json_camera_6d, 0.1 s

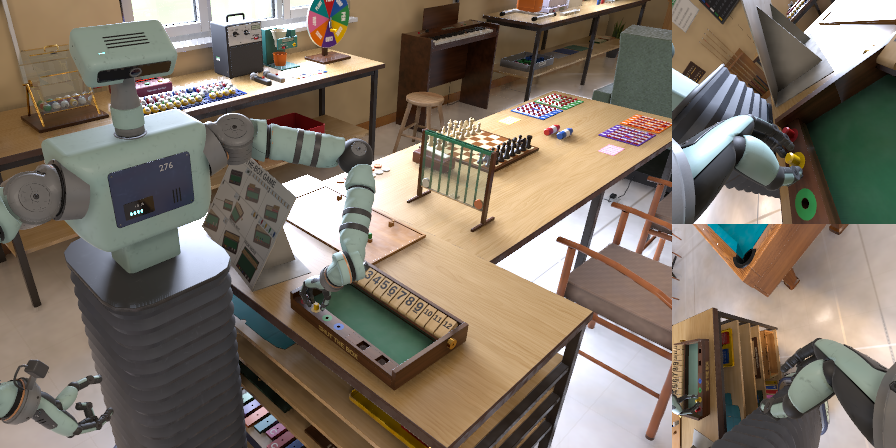R -383 283 929, 44 -19 88, 31 95 6, 28, tips 13 11 104, 13 67 105, 5 37 62. L -51 208 1473, -3 84 55, 84 32 -44, 22, tips 13 -22 104, 20 -56 105, 5 -56 105. Base. Camera 973, 1 -87 -50
{"right": {"position": [-0.383, 0.283, 0.929], "rotation": [0.846, -0.244, -0.474, 0.306, 0.950, 0.056], "gripper": 0.028, "thumb": [0.013, 0.011, 0.104], "index": [0.013, 0.067, 0.105], "middle": [0.005, 0.037, 0.062]}, "left": {"position": [-0.051, 0.208, 1.473], "rotation": [0.541, -0.448, 0.712, 0.840, 0.320, -0.438], "gripper": 0.022, "thumb": [0.013, -0.022, 0.104], "index": [0.020, -0.056, 0.105], "middle": [0.005, -0.056, 0.105]}, "base": [0.000, 0.000, 0.000]}

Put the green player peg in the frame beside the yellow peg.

{"right": {"position": [-0.383, 0.283, 0.928], "rotation": [0.846, -0.244, -0.474, 0.306, 0.950, 0.056], "gripper": 0.029, "thumb": [0.013, 0.011, 0.104], "index": [0.013, 0.067, 0.105], "middle": [0.005, 0.037, 0.063]}, "left": {"position": [-0.049, 0.192, 1.465], "rotation": [0.549, -0.439, 0.712, 0.835, 0.322, -0.445], "gripper": 0.025, "thumb": [0.013, -0.020, 0.104], "index": [0.020, -0.058, 0.105], "middle": [0.005, -0.058, 0.105]}, "base": [0.000, 0.000, 0.000]}
